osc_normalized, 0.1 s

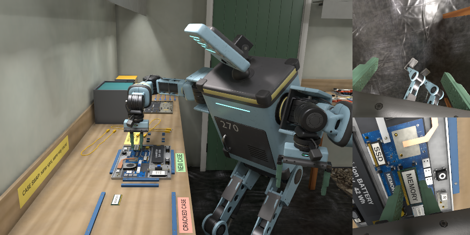R 365 -389 51, 0 0 -100, 76 -65 0, 29. L 334 389 153, 0 0 -100, 47 -88 0, 110. Base. Camera 1143 752 591, -64 -71 -28, -75 66 1

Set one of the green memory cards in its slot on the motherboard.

[0.000, -0.001, -0.028, 0.000, -0.001, -0.007, 0.53, 0.000, 0.000, 0.000, 0.000, 0.000, 0.000, -1.00, 0.000, 0.000, 0.000]
